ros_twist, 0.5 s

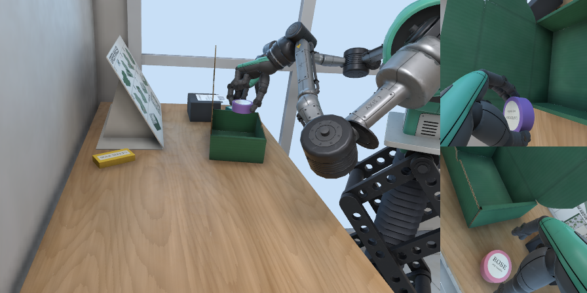R 524 -125 68, -1 -1 -100, 41 91 -1, 93, tips 15 -8 124, 23 100 126, 6 101 125, -10 40 66, -22 39 60. L 431 184 172, 13 40 -91, -94 34 1, 51, tips 15 -11 124, 23 -76 125, 6 -78 125, -10 -43 56, -22 -42 51. Base. Camera 105 1055 454, 37 -84 -41, -90 -43 8

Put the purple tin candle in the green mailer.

right_twist: {linear: {x: 0.000, y: 0.000, z: 0.000}, angular: {x: 0.00, y: 0.00, z: 0.00}}
right_gripper: {position: 0.093}
right_thumb: {thumb_x: 0.000, thumb_y: 0.000, thumb_z: 0.000}
right_index: {index_x: 0.000, index_y: 0.000, index_z: 0.000}
right_middle: {middle_x: 0.000, middle_y: 0.000, middle_z: 0.000}
right_ring: {ring_x: 0.000, ring_y: 0.000, ring_z: 0.000}
right_little: {little_x: 0.000, little_y: 0.000, little_z: 0.000}
left_twist: {linear: {x: 0.076, y: -0.106, z: -0.147}, angular: {x: -0.01, y: -0.01, z: 0.01}}
left_gripper: {position: 0.036}
left_thumb: {thumb_x: 0.000, thumb_y: 0.000, thumb_z: 0.000}
left_index: {index_x: 0.000, index_y: 0.000, index_z: 0.000}
left_middle: {middle_x: 0.000, middle_y: 0.000, middle_z: 0.000}
left_ring: {ring_x: 0.000, ring_y: 0.000, ring_z: 0.000}
left_little: {little_x: 0.000, little_y: 0.000, little_z: 0.000}
cmd_vel: {linear: {x: 0.000, y: 0.000}, angular: {z: 0.000}}
